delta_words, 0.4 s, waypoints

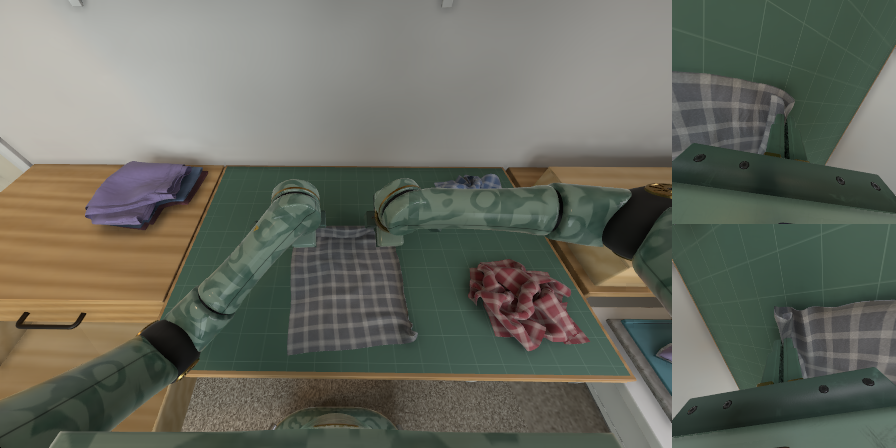R 103 479 374, -2 87 50, 4 50 -87, 2. L -67 479 371, -2 87 50, -4 -50 87, 2. Base. Head 0 52. Camera 1323, 0 78 62, 100 0 0

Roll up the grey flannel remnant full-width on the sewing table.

R right 1 down 5 near 21 tipaway 13 tipleft 1 open 2 L right 2 down 4 near 22 tipaway 13 tipleft 1 open 2 B500500500 E500500
